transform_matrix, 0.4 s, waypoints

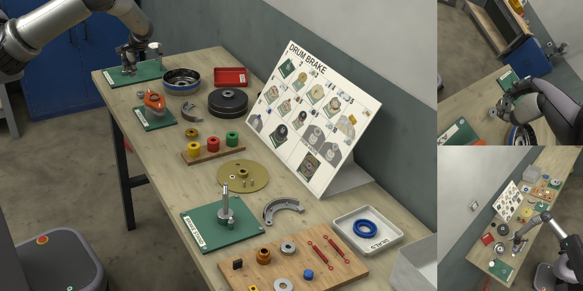R 461 -39 136, 0 0 -100, 4 100 0, 20, tips 12 22 104, 20 55 105, 5 55 106, -8 37 47. Base. Camera -157 -1414 898, 47 66 -59, 82 -58 0
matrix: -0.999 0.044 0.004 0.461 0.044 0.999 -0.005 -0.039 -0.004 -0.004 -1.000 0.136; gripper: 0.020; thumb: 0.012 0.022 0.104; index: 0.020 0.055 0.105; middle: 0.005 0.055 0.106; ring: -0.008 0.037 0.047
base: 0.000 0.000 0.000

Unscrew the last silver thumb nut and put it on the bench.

matrix: -0.491 0.871 0.000 0.439 0.871 0.491 0.001 0.005 0.001 0.001 -1.000 0.076; gripper: 0.006; thumb: 0.014 0.041 0.098; index: 0.019 0.047 0.103; middle: 0.005 0.045 0.102; ring: -0.008 0.037 0.046
